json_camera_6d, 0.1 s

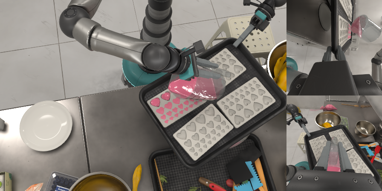R 214 -73 944, 79 11 60, 11 94 -32, 22. L 353 -193 1196, -65 75 10, -23 -7 -97, 17. Camera 1198, 2 -34 -94
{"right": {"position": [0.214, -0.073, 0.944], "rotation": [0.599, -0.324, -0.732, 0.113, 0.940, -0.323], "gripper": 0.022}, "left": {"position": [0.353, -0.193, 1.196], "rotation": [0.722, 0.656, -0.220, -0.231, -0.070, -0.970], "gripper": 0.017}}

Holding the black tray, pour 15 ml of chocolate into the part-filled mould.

{"right": {"position": [0.216, -0.074, 0.940], "rotation": [0.647, -0.317, -0.693, 0.112, 0.939, -0.325], "gripper": 0.000}, "left": {"position": [0.353, -0.193, 1.196], "rotation": [0.722, 0.656, -0.220, -0.231, -0.071, -0.970], "gripper": 0.050}}
